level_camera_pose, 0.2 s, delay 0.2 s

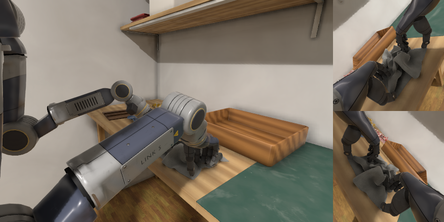R 86 284 452, 6 99 11, 49 -12 87, 45, tips 14 17 124, 21 77 125, 4 77 125, -12 77 121, -27 79 110. L -7 283 576, 11 99 2, -98 11 -18, 46, tips 14 -16 124, 21 -77 125, 4 -78 125, -13 -78 122, -28 -80 109. Base. Camera 1070, 0 27 96, 100 -1 0
R522571363506599511549488587045t500500500i500500500m500500500r500500500l500500500 L498571394511599502402511482046t500500500i500500500m500500500r500500500l500500500 B500500500

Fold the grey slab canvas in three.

R522573364506599511549488586045 L499573394511599502402512482047
